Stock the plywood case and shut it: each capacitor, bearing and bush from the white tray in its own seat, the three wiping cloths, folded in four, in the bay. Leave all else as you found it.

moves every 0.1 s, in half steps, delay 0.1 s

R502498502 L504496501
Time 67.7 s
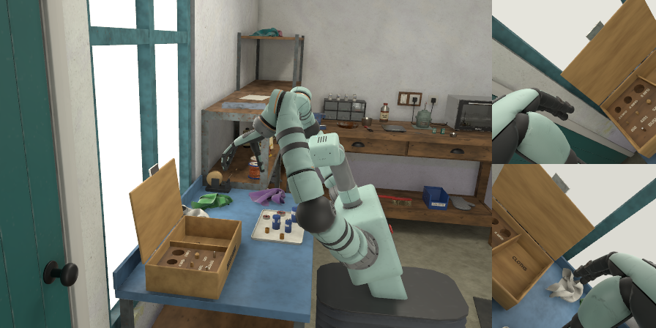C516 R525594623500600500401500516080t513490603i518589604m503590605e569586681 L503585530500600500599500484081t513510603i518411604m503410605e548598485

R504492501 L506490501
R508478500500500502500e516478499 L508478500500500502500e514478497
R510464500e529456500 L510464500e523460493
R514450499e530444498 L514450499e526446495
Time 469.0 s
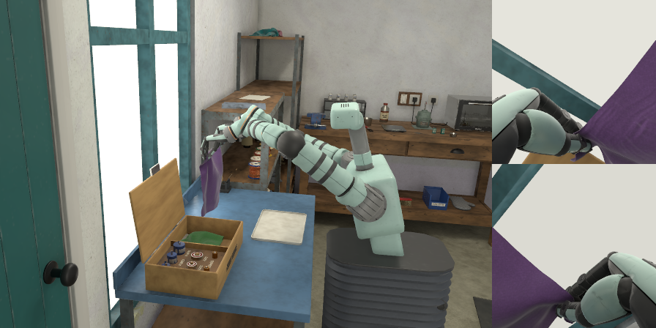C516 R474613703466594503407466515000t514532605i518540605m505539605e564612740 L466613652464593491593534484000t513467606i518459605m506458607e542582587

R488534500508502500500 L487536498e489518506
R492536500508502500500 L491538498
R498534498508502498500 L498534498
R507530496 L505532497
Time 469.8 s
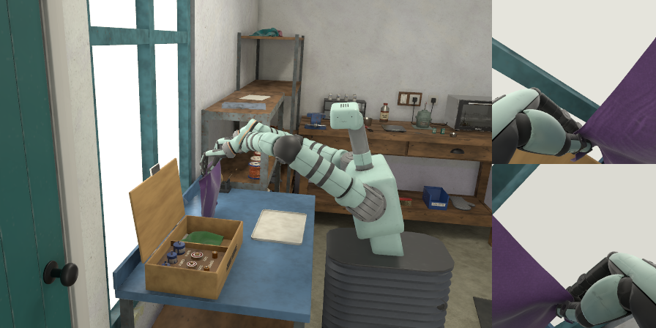C516 R477628703468594511407467515000t514532605i518540605m505539605e566618743 L468628651465593492593534485000t513467606i518459605m506458607e540584584

R543510491 L541510492499500496500
R543510491499500496500 L543512489499500496500
R543512489499500494500 L543514491499500494500
R541514490499500494500 L541514490499500494500e506490499
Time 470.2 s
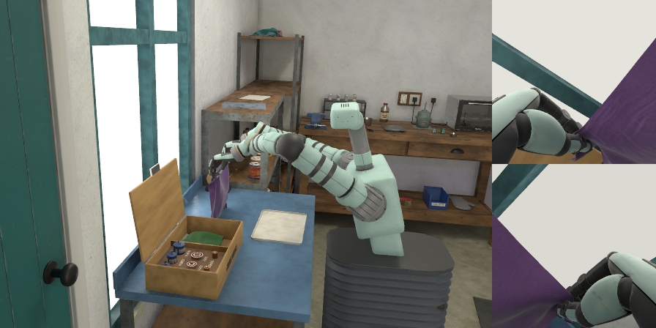C516 R486631702471595510406469515000t514532605i518540605m505539605e569618747 L477631650468594492594531485000t513467606i518459605m506458607e541581581

R539516492499500494500 L541518492499500494500
R539520492501500494500 L539520492499500494500
R537524493499500494500 L537522491499500494500
R533526493499500494500 L533526491499500494500
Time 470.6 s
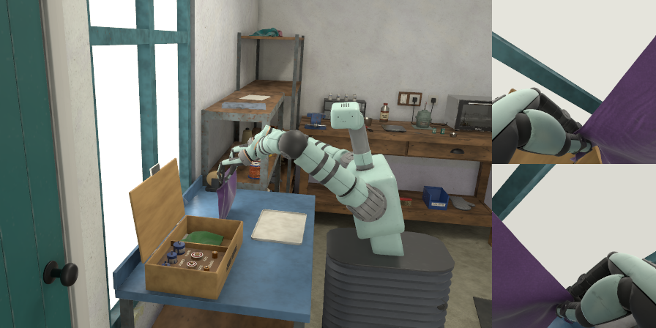C516 R494636701474596509405473516000t514532605i518540605m505539605e573618750 L485636648471595491595527484000t513467606i518459605m506458607e543579579

R531526492499500494500 L531528494499498494500
R529530492499500494500 L531530494499498494500
R529532494499500494500 L529532494499500494500
R529532494 L527534495
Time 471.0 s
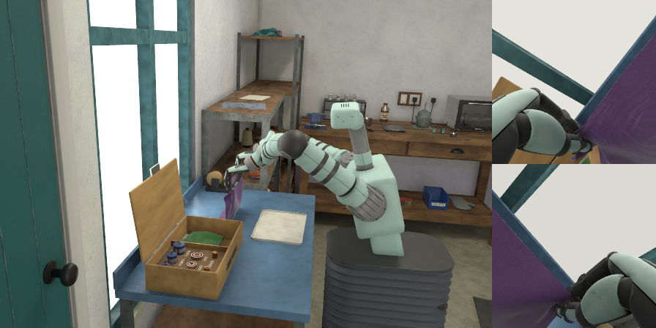C516 R501643700478597509404477516000t514532605i518540605m505539605e575620752 L492644647475596490596523485000t513467606i518459605m506458607e543579579

R527532493501500496500 L527534493499500496500
R525534493501500494500 L527534493499500494500
R525534493 L525534493
R526534495499500496500 L526534495499500496500
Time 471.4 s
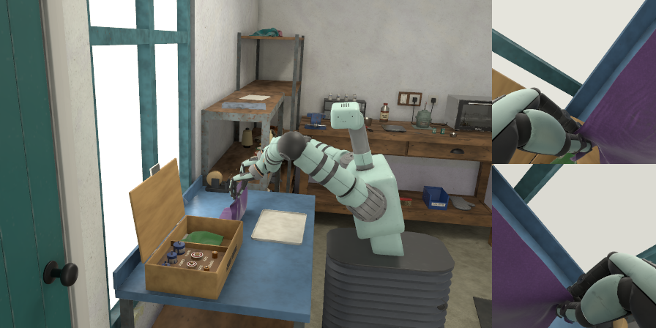C516 R506651698481598509403480516000t514532605i518540605m505539605e577622754 L497652646478597490597520484000t513467606i518459605m506458607e542581580

R526534495499500496500 L526534495
R524530495499500496500 L524530495500500498500
R519524494 L519526494499500496500
R515520495500500498500 L513520495
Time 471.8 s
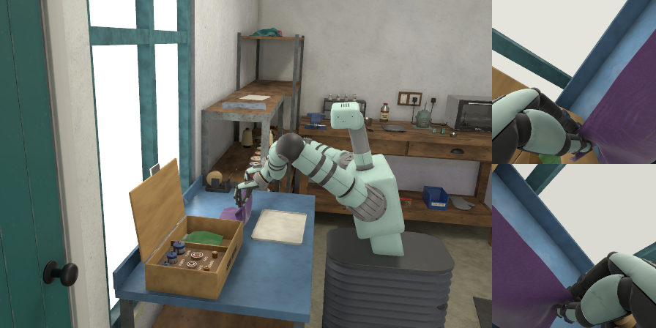C516 R511659698483598508403482516000t514532605i518540605m505539605e579625755 L502659646480597489597518484000t513467606i518459605m506458607e541582582

R511512496 L511514496
R505504497
hold
hold
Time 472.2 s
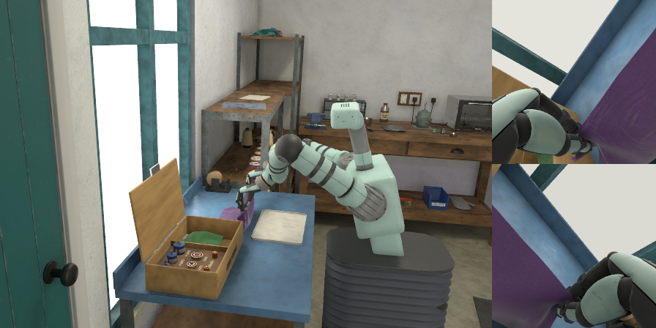C516 R512661697484598508403483516000t514532605i518540605m505539605e579626756 L503661645481598489597517484000t513467606i518459605m506458607e540583582

hold
hold
hold
L500498500
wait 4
R492500500500500498500 L494500499502500498500
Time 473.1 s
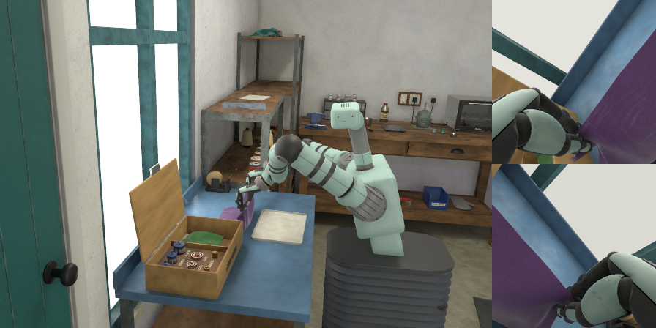C516 R512661697484598508403483516000t514532605i518540605m505539605e579626756 L503662646481598489597517484000t513467606i518459605m506458607e540583582

R480504502501500494500 L482504502503500493500
R470510504500502490500 L470510502502500489500
R464512505500502488500 L464512503502500487500
R462514505500500488500 L462514503501502485500
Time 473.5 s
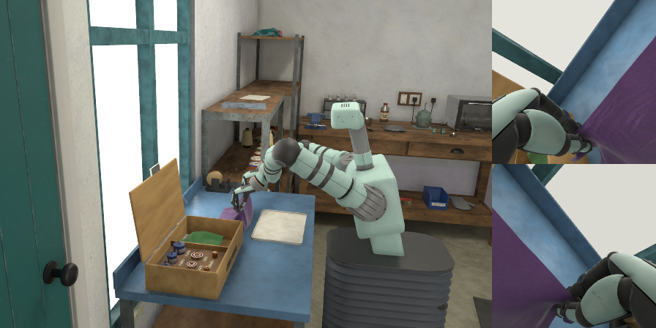C516 R506664699491599508402490517000t514532605i518540605m505539605e576627753 L497664647488599490598510484000t513467606i518459605m506458607e537588581

R462516505500500488500 L464516505501502485500
R464518505497500486500 L464518505500500488500
R466520505498500488500 L466520505500500488500
R466522505498500488500 L468524504500500488500
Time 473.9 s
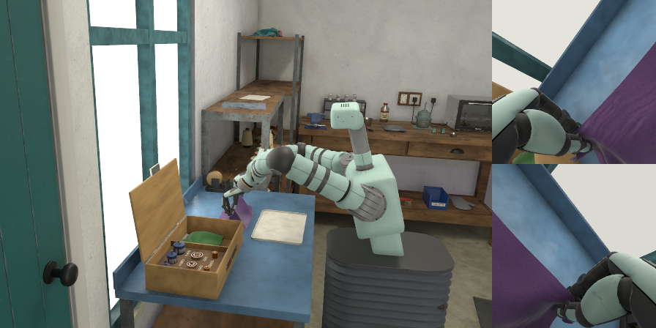C516 R498668700501600507401500516000t514532605i518540605m505539605e571630749 L489669648499599490599499484000t513467606i518459605m506458607e534595582

R468524504498500488500 L468526504498500488500
R470526504500500490500 L470526504498500490500
R472528503500500490500 L474528503498500490500
R476528503498500490500 L476530503498500490500
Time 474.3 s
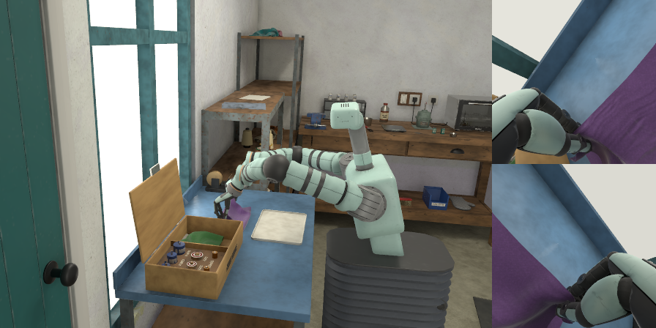C516 R491675701511599506402510517000t514532605i518540605m505539605e566633744 L482675649508599488598490484000t513467606i518459605m506458607e531603586

R478530502498500492500 L478530500500500492500
R482528502499500494500 L482528502501500494500
R486524501499500494500 L486524501499500494500e496530521
R492520500499500496500 L492518500499500496500
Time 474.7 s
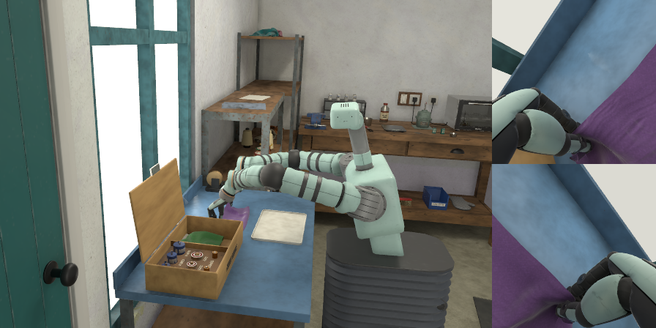C516 R486682702517598504403516516000t514532605i518540605m505539605e563637740 L478682650514598487597484484000t513467606i518459605m506458607e529610589

R496512501500500498500 L496512501500500498500
R498504500 L500506500
hold
hold
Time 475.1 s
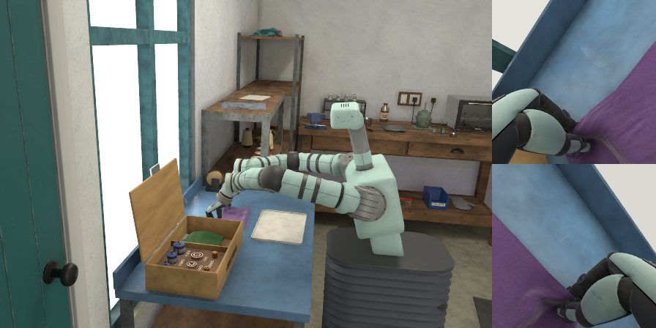C516 R485684702518598504403517516000t514532605i518540605m505539605e562638739 L477684650515598487597483484000t513467606i518459605m506458606e529611590

hold
R500498502 L499498496
R497496505 L495498493
R497496505 L495498493
R499496504 L497498495
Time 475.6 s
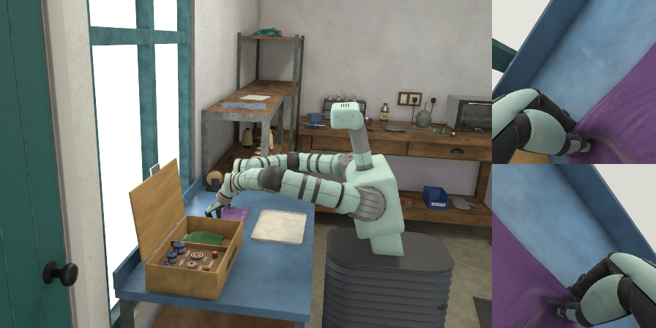C516 R485684703518598504403517516000t514532605i518540605m505539605e562638739 L476684649515598487597483484000t513467606i518459605m506458606e529612590

hold
hold
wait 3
R500498500 L501498496
R500498502 L499498494
